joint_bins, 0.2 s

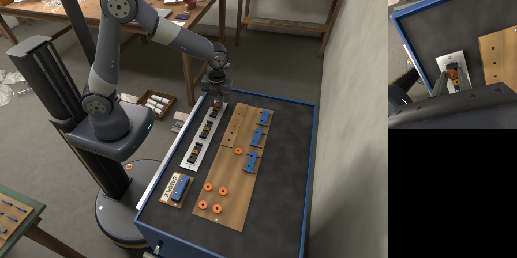R joints -29 34 89 0 58 119, 450 216 24, 0 0 -100, 100 1 0, 26. Torso joints 541. Base. Camera 679 -470 678, -30 60 -74, 92 38 -7

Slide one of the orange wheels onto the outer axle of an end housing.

128 128 128 128 128 128 83 128 128 128 128
